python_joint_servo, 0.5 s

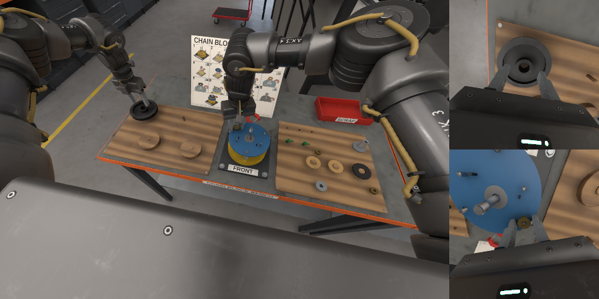R joints 100 -10 -109 76 -72 15 152, 518 45 103, 0 -1 -100, -40 92 0, 33. L joints 100 41 -128 59 -67 22 -72, 599 507 75, 0 0 -100, -3 -100 0, 58. Torso joints 796. Base. Camera 117 13 588, 51 10 -86, 19 -98 0
right.servo_j([1.747, -0.167, -1.908, 1.319, -1.263, 0.259, 2.657])
right.gripper.move(0.033)
left.servo_j([1.752, 0.723, -2.228, 1.036, -1.169, 0.384, -1.252])
left.gripper.move(0.058)
torso.move(0.796)
base.move(0.000, 0.000, 0.000)

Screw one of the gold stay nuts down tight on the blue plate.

right.servo_j([1.799, -0.181, -2.006, 1.355, -1.154, 0.316, 2.078])
left.servo_j([1.750, 0.724, -2.227, 1.036, -1.168, 0.383, -1.251])
torso.move(0.797)
